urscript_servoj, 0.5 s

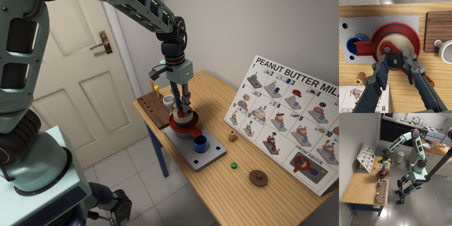R joints 35 36 44 107 -33 50 -161, 501 -7 176, 0 0 -100, -11 99 0, 28. Torso joints 410. Base. Camera 190 -466 640, 36 65 -67, 79 -59 -16
servoj([0.6042, 0.6349, 0.7635, 1.8722, -0.5706, 0.8649, -2.8072])
rq_move(203)
set_torso([0.410])
set_base([0.000, 0.000, 0.0000])

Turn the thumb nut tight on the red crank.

servoj([0.5378, 0.6046, 0.6720, 1.8717, -0.4992, 0.8386, -2.4872])
rq_move(214)
set_base([0.000, 0.000, 0.0001])
